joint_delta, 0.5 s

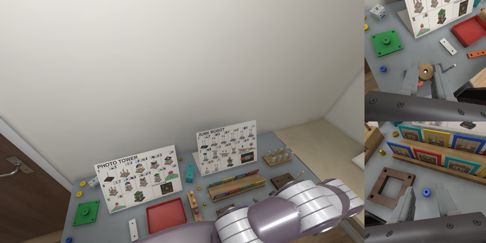R joints 91 61 42 70 53 50 9, 190 -468 869, 61 36 -70, 49 -87 -1, 40. L joints 83 29 51 96 54 47 4, 215 371 986, 53 -47 -71, -65 -76 1, 27. Torso joints 858. Base. Head -17 43. Camera 18 -26 1739, 70 -21 -68, -29 -96 0

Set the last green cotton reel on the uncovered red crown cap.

L501653531368543471439493 B500500500 E500500
